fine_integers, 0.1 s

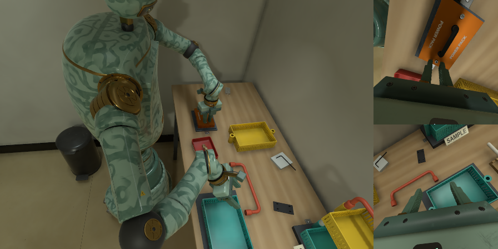R 434 -322 141, 63 -13 -77, -19 -98 1, 69. L 369 126 60, 0 -1 -100, 93 37 0, 17. Base. Camera 209 -665 861, 5 68 -73, 100 0 7
43415,-32169,14110,28762,-2733,10373,6902,36857,12646,5986,17575,25955,-136,1688,0,0,0

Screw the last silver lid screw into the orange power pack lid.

43422,-32173,14110,28765,-2735,10369,6902,36848,12664,5970,10118,29631,-180,1688,0,-4,-2
